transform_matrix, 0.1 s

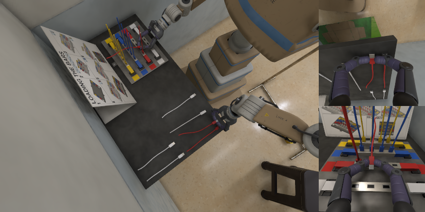R 493 -213 44, 90 17 -41, 19 -98 0, 7, tips 0 -13 144, 0 11 145. L 312 317 0, 22 2 -97, -9 100 0, 8, tips 0 13 128, 0 -12 130. Base. Camera 629 321 860, -11 -22 -97, -91 42 0
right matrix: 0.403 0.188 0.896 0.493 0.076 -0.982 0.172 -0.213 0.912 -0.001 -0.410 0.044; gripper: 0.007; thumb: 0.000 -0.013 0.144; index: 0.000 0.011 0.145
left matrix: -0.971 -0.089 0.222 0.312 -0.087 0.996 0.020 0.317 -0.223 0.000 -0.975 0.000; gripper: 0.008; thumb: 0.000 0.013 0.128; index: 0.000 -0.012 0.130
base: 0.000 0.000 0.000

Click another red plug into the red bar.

right matrix: 0.403 0.188 0.896 0.487 0.077 -0.982 0.172 -0.213 0.912 -0.001 -0.410 0.044; gripper: 0.000; thumb: 0.000 0.011 0.133; index: 0.000 -0.023 0.124
left matrix: -0.971 -0.090 0.222 0.312 -0.088 0.996 0.019 0.317 -0.223 -0.001 -0.975 -0.001; gripper: 0.000; thumb: 0.000 0.011 0.128; index: 0.000 -0.008 0.128
